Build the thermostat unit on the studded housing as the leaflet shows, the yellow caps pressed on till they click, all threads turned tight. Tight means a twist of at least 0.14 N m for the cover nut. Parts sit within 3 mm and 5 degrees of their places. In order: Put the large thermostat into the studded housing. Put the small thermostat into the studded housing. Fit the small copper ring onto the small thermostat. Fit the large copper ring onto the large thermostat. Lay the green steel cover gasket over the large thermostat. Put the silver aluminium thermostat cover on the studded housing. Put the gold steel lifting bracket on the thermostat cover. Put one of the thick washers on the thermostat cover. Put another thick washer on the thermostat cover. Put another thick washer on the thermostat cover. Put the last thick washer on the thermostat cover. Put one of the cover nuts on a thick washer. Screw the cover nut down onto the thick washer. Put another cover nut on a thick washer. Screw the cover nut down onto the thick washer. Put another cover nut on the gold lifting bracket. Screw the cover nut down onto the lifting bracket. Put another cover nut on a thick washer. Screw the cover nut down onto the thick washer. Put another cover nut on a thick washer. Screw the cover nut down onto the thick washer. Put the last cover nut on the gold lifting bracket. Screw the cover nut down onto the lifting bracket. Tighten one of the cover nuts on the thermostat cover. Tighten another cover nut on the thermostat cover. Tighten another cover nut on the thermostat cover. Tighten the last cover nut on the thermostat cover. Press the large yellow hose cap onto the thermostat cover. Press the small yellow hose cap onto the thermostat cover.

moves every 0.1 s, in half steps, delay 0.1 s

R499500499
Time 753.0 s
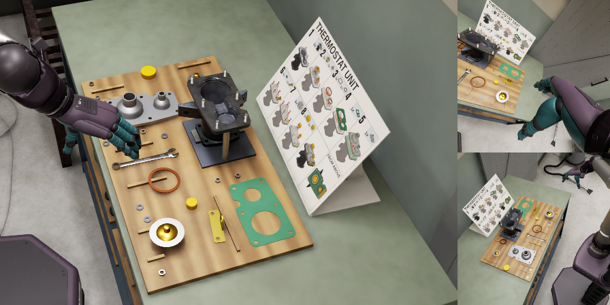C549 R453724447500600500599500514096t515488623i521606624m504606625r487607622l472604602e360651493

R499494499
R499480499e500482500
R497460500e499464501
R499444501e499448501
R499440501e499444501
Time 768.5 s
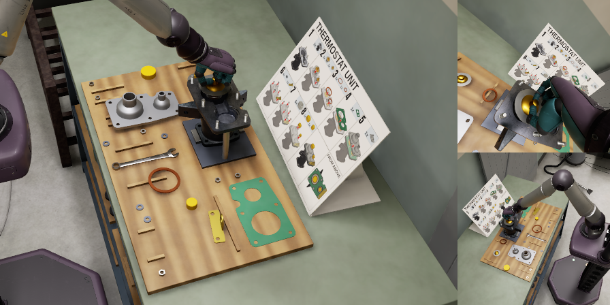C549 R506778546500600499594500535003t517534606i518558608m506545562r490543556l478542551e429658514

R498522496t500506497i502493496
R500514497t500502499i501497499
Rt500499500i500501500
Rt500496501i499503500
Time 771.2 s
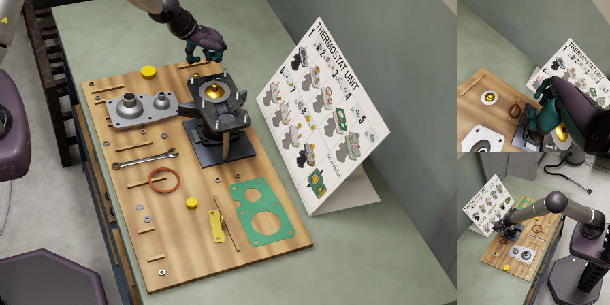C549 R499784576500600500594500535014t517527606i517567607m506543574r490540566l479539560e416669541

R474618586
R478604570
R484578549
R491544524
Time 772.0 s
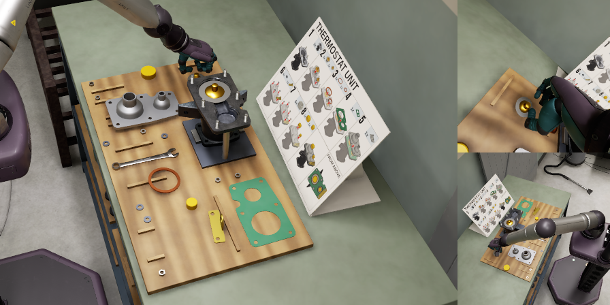C549 R493810595500600500594500535014t517527606i517567607m506543574r490540566l479539560e412694558

R499516499
R499532501
R499542501
R500538500
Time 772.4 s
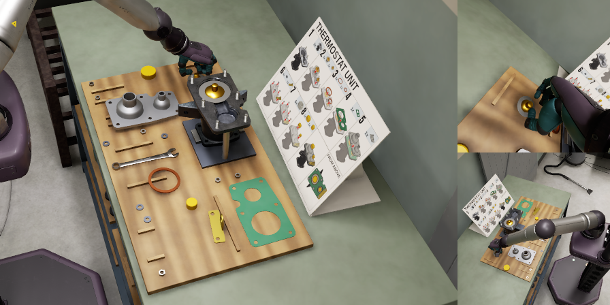C549 R493814595500600500594500535014t517527606i517567607m506543574r490540566l479539560e413697559

R499524499
hold
hold
Rt500505500i500495500
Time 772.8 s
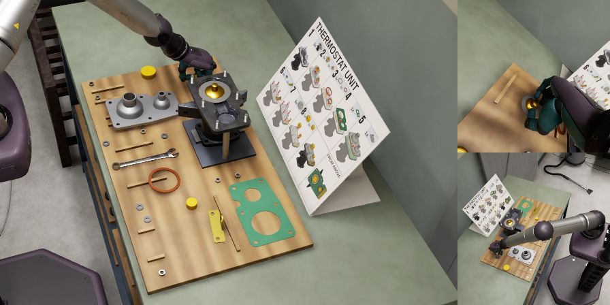C549 R493817595500600500594500535014t517527606i517567607m506543574r490540566l479539560e414700560

hold
hold
Ri500495500
Rt500501500
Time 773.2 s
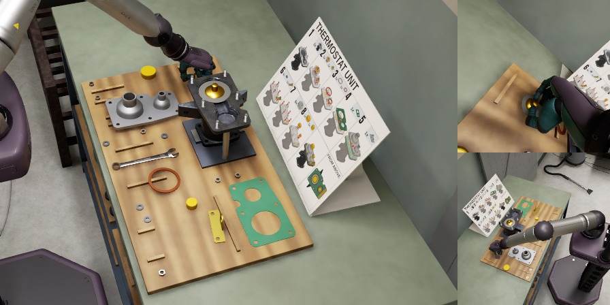C549 R493817595500600500594500535007t517531606i518563608m506543574r490540566l479539560e414700560

Rt500501500i500495500
Rt500503500i500497500
Rt500501500i500499500
Rt501502498i501497498m500500499r500500499
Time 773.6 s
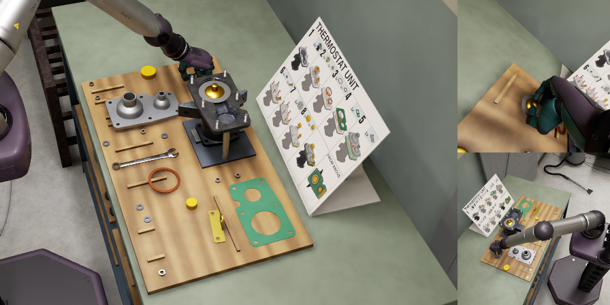C549 R493817595500600500594500535004t517532607i518559608m506543574r490540566l479539560e414700560

Rt501506496i501493496m500500497r500500497l500500498
Rt501508496i502491495l501500497
R500498497m500500497r500500497
Rt501509497i502491496m500500497r500500497l501501497
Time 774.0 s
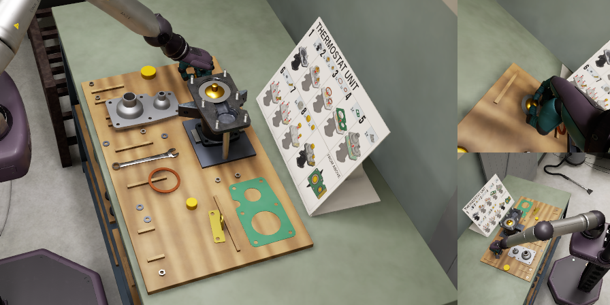C549 R493817595500600500594500535003t518533606i519559607m506543571r490540563l479539557e414700560

Rm500500497
Rm500500497r500500497l500500498
Rt501509496i501491495m500500497r500500497l500500498
hold
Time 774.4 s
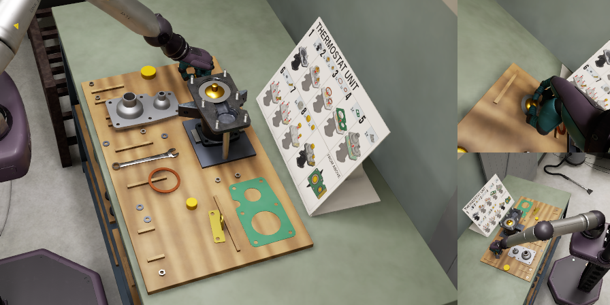C549 R494817595500600500594500535003t518533606i519558608m506544568r490540560l479539555e414700560

Rm500500497r500501497l500501498
hold
hold
R500480494m500501498r500501499l500501499
R501458490
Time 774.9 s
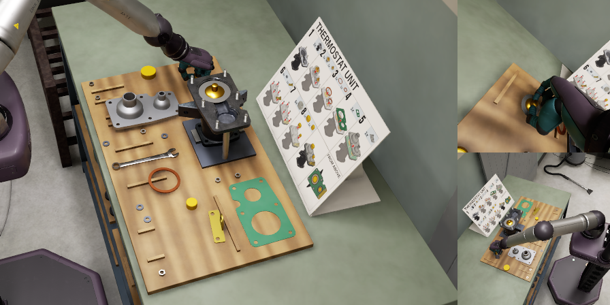C549 R494817595500600500594500535003t518533606i518558608m506544564r490541557l478540552e414699560

R504428479
R507404466r499501499l500501499
R513382449
R518364437
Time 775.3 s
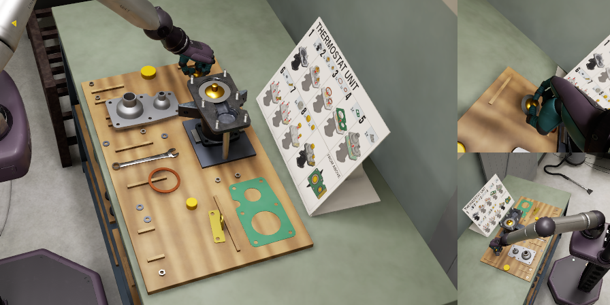C549 R494806592500600500594500535003t518533606i518558608m506545563r490542556l478542551e414687555

R521352429
R522350422
R526360406
R531380386
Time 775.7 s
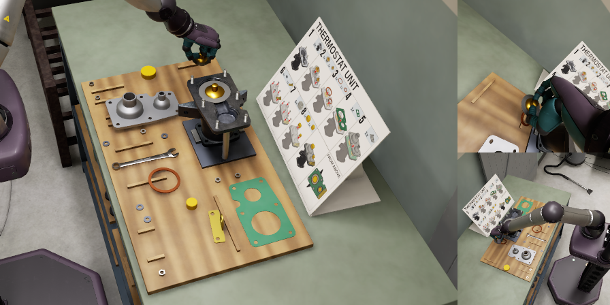C549 R497785582501600500594499535003t518533606i518558608m506545563r490542556l478542551e413673545

R537416364
R542452347
R546482337
R546500335501500501500
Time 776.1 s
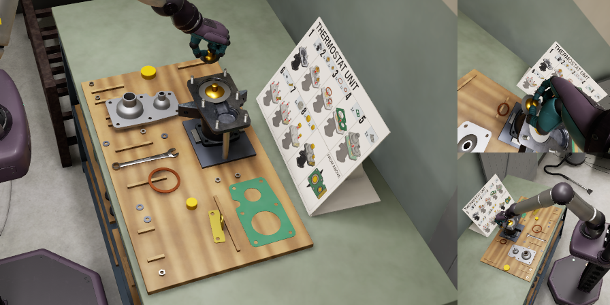C549 R504769558500600500594500535003t518533606i518558608m506545563r490542556l478542551e420656521

R543514340
R541526352
R532544384
R523556420
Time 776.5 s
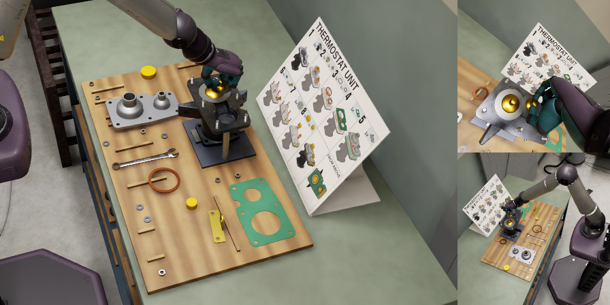C549 R511772533500600500594500535003t518533606i518558608m506545563r490542556l478542551e432655499

R512546459
R504526481
hold
R497500497
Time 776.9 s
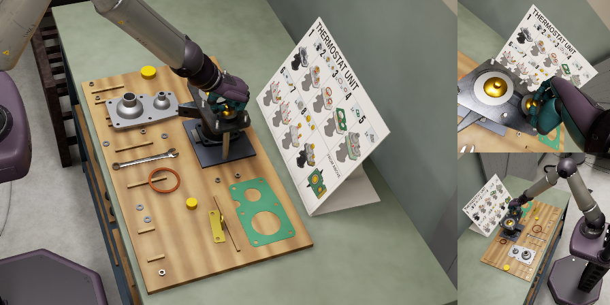C549 R514779525500600500594500535003t518533606i518558608m506545563r490542556l478542551e437658493

hold
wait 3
R497498500
hold
hold
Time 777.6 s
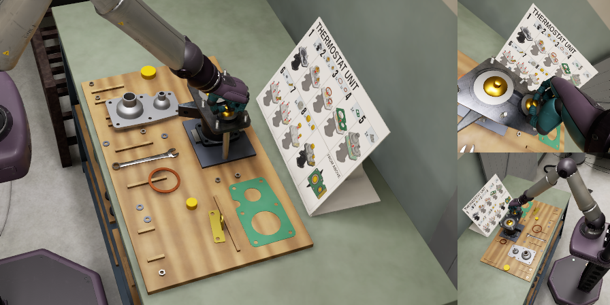C549 R514779526500600500594500535003t518533606i518558608m506545563r490542556l478542551e437658493

R499500499
hold
hold
R500506497
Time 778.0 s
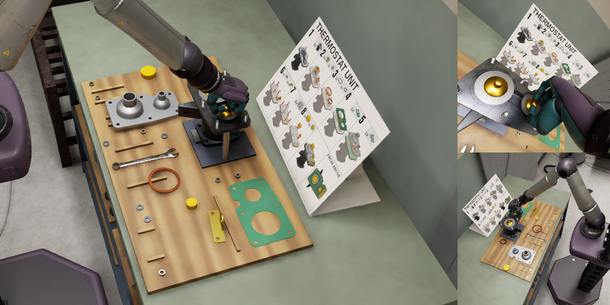C549 R514779526500600500594500535003t518533606i518558608m506545563r490542556l478542551e438658493

R500514497499500499500
R500520497
R499520499t500507497i501493496
Rt500502499i500497499
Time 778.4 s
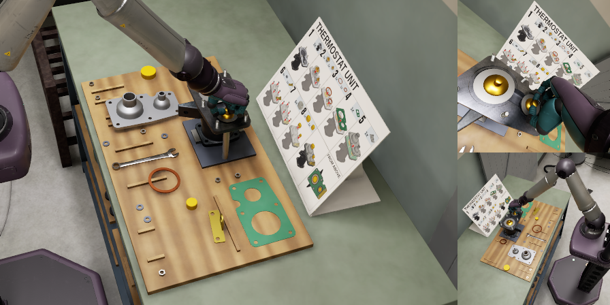C549 R514782525500600500594500535004t518533606i518558608m506545563r490542556l478542551e439659494

Rt500499500i500501501
Rt500497501i500503501
Rt499495501i499506501
Rt499493500i499510501m500499505r500500503l501498503
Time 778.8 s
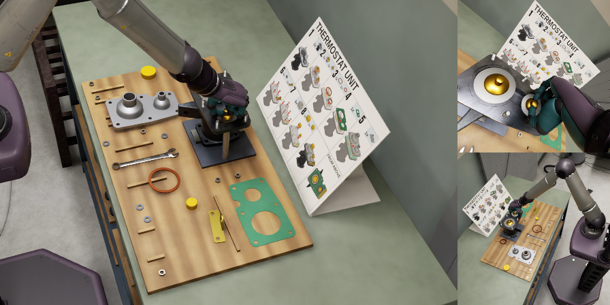C549 R514782526501600500594500535008t518530607i518560607m506545563r490542556l478542551e440660493

Rt499493500i498511501m500498507r500499504l500499503
Rt500498499i499508501m500498508r500498507l501498506
Rt500501499i500502500m500500506r500500504l500499503
Rt500503499i500499500m500501504r500500504l501498503
